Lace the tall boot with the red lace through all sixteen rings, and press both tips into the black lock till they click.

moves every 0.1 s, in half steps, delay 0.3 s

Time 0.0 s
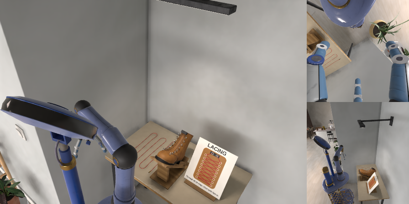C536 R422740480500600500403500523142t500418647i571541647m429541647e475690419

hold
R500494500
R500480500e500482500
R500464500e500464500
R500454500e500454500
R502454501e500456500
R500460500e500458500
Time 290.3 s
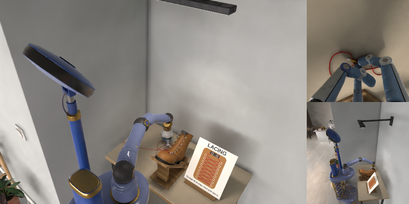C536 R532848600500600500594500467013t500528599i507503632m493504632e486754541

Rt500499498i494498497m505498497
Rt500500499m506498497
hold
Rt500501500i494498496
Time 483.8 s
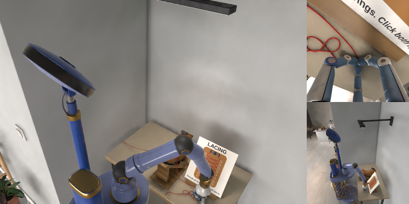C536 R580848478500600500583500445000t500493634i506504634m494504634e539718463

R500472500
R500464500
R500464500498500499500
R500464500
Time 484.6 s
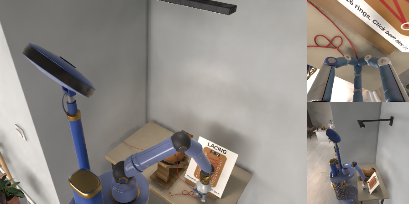C536 R580839478501600499583499445000t500493634i506504634m494504634e534711463

hold
hold
hold
hold
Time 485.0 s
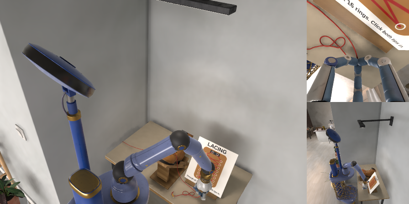C536 R580837478500600499583499445000t500493634i506504634m494504634e533710463

hold
hold
hold
hold
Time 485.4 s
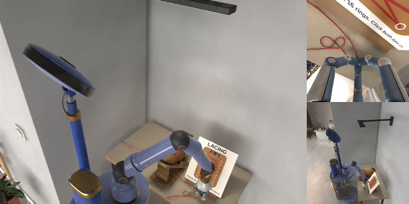C536 R580837478500600499583499445000t500493634i506504634m494504634e533710463

hold
hold
hold
hold
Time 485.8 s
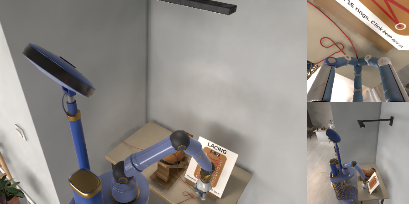C536 R580837478500600499583499445000t500493634i506504634m494504634e533710463

hold
hold
hold
hold
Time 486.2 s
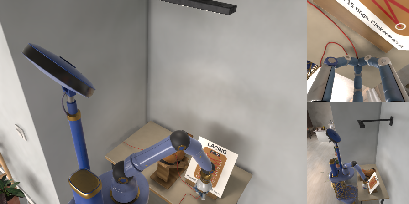C536 R580837478500600499583499445000t500493634i506504634m494504634e533710463

hold
hold
hold
hold
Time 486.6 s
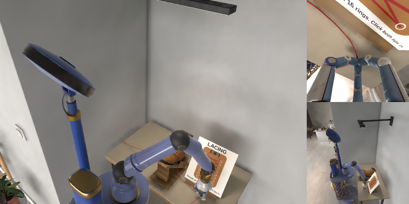C536 R580837478500600499583499445000t500493634i506504634m494504634e533710463

hold
hold
hold
hold
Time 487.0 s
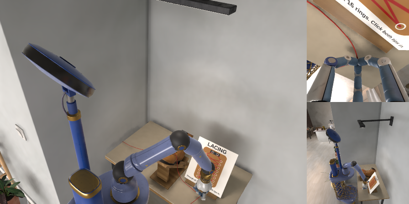C536 R580837478500600499583499445000t500493634i506504634m494504634e533710463

hold
hold
hold
hold
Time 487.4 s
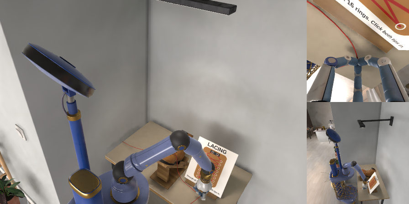C536 R580837478500600499583499445000t500493634i506504634m494504634e533710463

hold
hold
hold
hold
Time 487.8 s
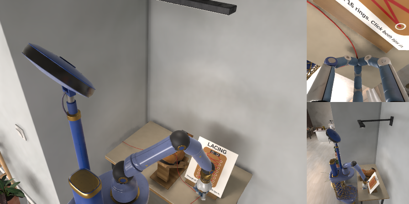C536 R580837478500600499583499445000t500493634i506504634m494504634e533710463

R492478503
R484452506
R477428507
R474416510
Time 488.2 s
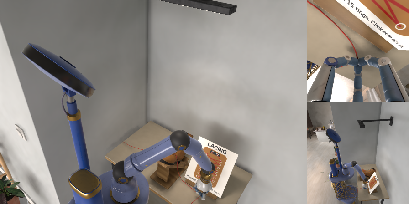C536 R580837478500600499583500445000t500493634i506504634m494504634e532709463

R472410509
R471408511
R472408509
R474406510e435456488
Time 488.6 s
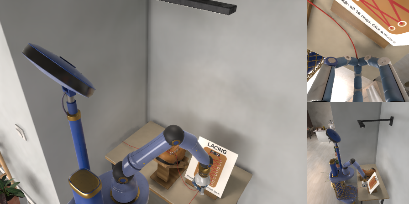C536 R574819481501600499583499445000t500493634i506504634m494504634e521697463

R478404510
R481404507
R481406507
R481404507
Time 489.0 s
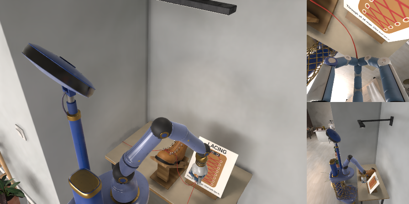C536 R569802482501600499583499445000t500493634i506504634m494504634e507688461

R481404507
R483404508
R483406508
R482404505
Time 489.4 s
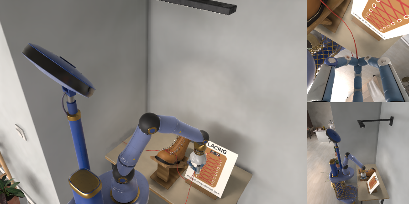C536 R565781484501600499583499445000t500493634i506504634m494504634e494682461

R484404506
R486404507500500500500
R486404507502500495500
R488404508504500491500
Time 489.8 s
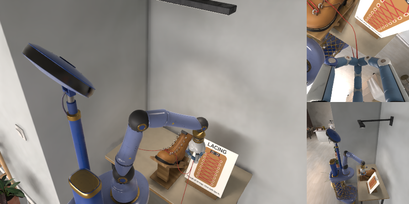C536 R560761485501600499583499445000t500493634i506504634m494504634e484679462

R489402506506500487500
R491404505506500487500
R493404506506500487500
R492404507505500485500
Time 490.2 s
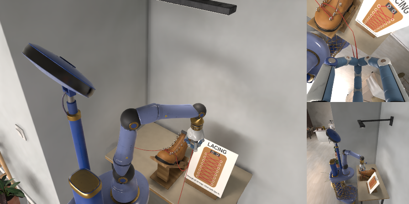C536 R557740487506600502583495445000t500493634i505504634m494504634e475678461

R493404506505500485500
R491408505504502486500
R494428504505500489500
R497450503503500493500
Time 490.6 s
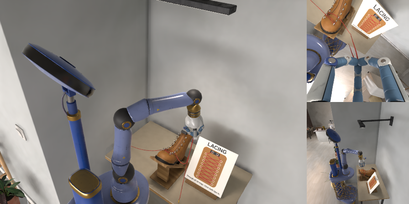C536 R556720488518598506582488445000t500493634i505504634m494504634e469677461

R499474502502500496500
hold
hold
hold
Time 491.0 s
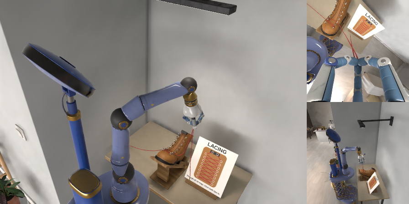C536 R554706489525597508581484444000t500493634i505504634m494504634e468677461

hold
hold
hold
hold
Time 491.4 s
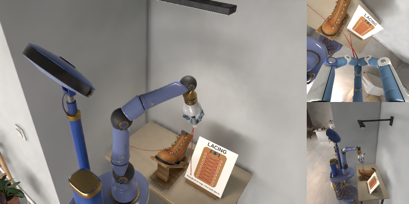C536 R554706489525596508581484444000t500493634i505504634m494504634e468677461

R500498500
hold
hold
hold
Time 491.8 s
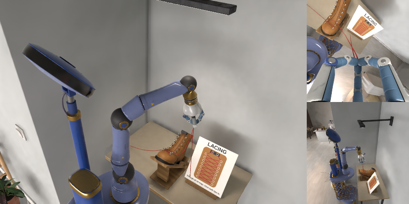C536 R554706489525597508581484444000t500493634i505504634m494504634e468677461

hold
hold
hold
hold
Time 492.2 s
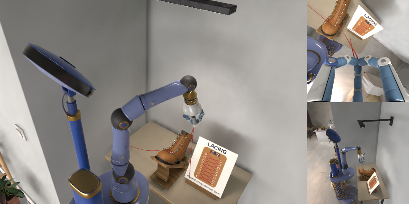C536 R554705489525597508581484444000t500493634i505504634m494504634e468677461

hold
hold
hold
hold
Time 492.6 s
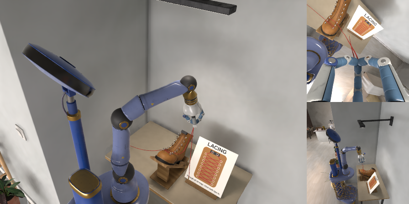C536 R554705489525597508581484444000t500493634i505504634m494504634e468677461

hold
hold
hold
hold
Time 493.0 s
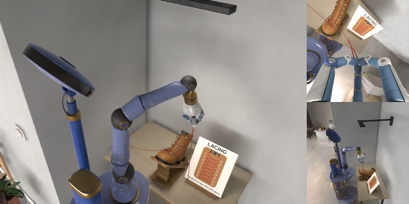C536 R554705489525597508581484444000t500493634i505504634m494504634e468677461

hold
hold
hold
hold
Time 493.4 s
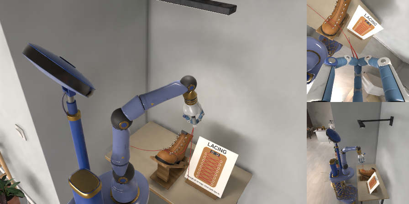C536 R554705489525597508581484444000t500493634i505504634m494504634e468677461

hold
hold
hold
hold
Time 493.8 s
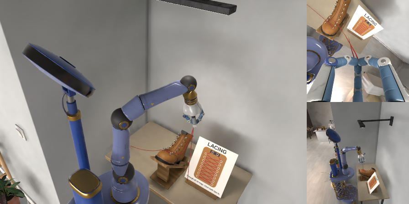C536 R554705489525597508581484444000t500493634i505504634m494504634e468677461

hold
hold
hold
hold
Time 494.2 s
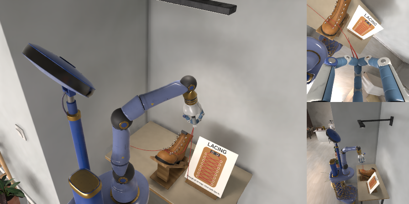C536 R554705489525597508581484444000t500493634i505504634m494504634e468677461

R501498503
R500492515501496498500
R499484530502490495500
R499478541503488493500
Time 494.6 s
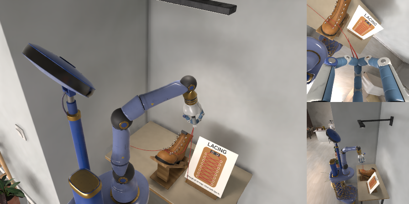C536 R555705489525596508581484444000t500493634i505504634m494504634e469677461

R498476543503488493500
R500476544503488493500
R500476544503488493500
R499476541503488493500
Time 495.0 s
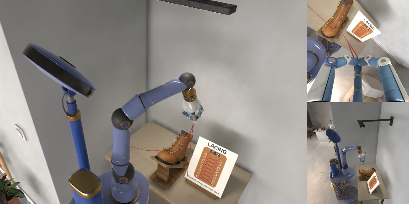C536 R554702496528595511584482449000t500493634i505504634m494504634e470678462

R498476543503486493500
R498478543503486493500
R496480544503486493500
R495482541505488494500
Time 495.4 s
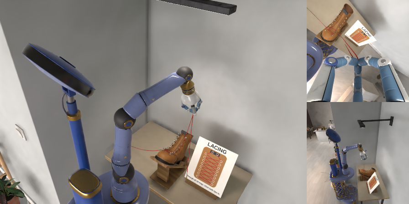C536 R554697505531594516587478457000t500493634i505504634m494504634e473678463

R492486538505488494500
R491490535502488495500
R491492531502488496500
R491494529502488496500
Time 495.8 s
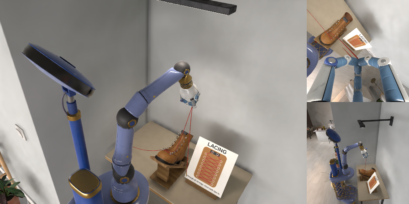C536 R553692515534592521590475465000t500493634i505504634m494504634e474678464

R490494528502486496500
R487496529501486498500
R487496529501488498500
R486498527499490497500
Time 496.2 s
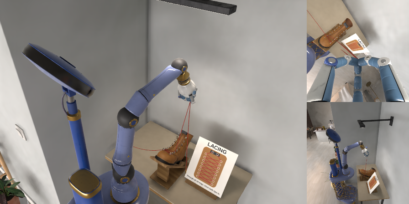C536 R551691521535590525592472473000t500493634i505504634m494504634e475678465

R484498526500488496500
R484498526502488496500
R484498526501488498500
R482500525500488500500
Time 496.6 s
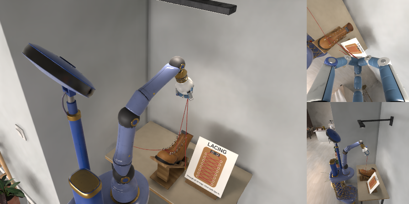C536 R548690527534590528594470481000t500493634i505504634m494504634e475678465

R482502525500488500500
R480502524498490499500
R479502523497490501500
R477502522497490501500
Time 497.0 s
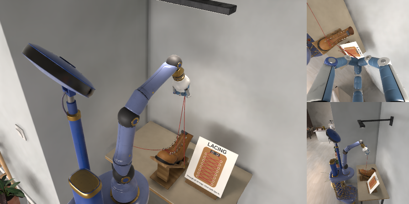C536 R545690533533589531595469489000t500493634i505504634m494504634e475678466

R478502521497490501500
R476504520497490503500
R478504521498490504500
R478504519499490502500
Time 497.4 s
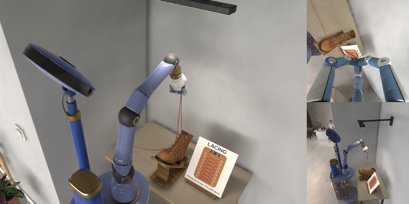C536 R540691538530590532595469497000t500493634i505504634m494504634e476678467

R480502515497490501500
R487500509
hold
hold
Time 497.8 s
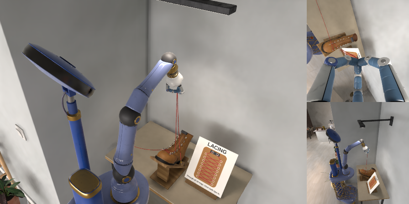C536 R535692542527591532595470505000t500493634i505504634m494504634e477678468

hold
R500500500
hold
hold
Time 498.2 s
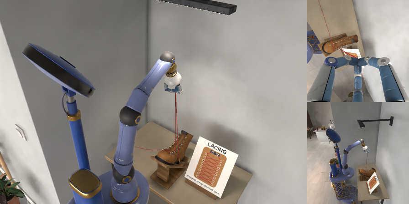C536 R534692543526591532595471506000t500493634i505504634m494504634e477679468

hold
hold
hold
hold
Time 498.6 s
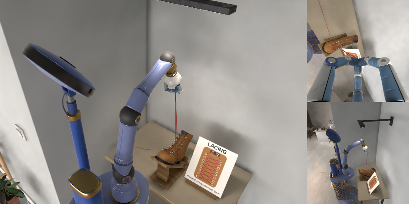C536 R534692543526591532595471506000t500493634i505504634m494504634e477679468

hold
hold
hold
hold
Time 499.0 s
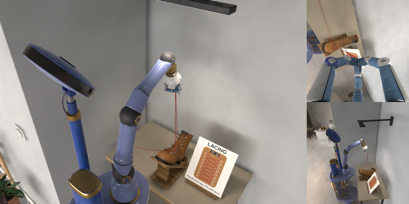C536 R534692543526591532595471506000t500493634i505504634m494504634e477679468

hold
hold
hold
hold
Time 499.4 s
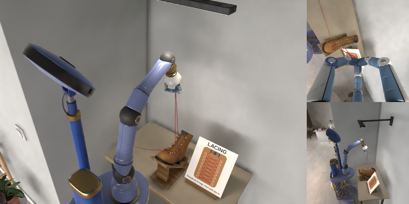C536 R534692543526591532595471506000t500493634i505504634m494504634e477679468

hold
hold
hold
hold
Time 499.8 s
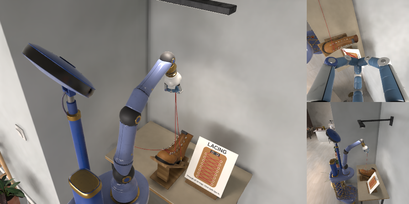C536 R534692543526591532595471506000t500493634i505504634m494504634e477679468

hold
hold
hold
hold
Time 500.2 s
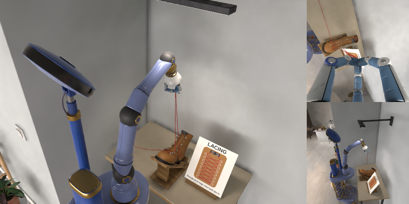C536 R534692543526591532595471506000t500493634i505504634m494504634e477679468

hold
hold
hold
hold
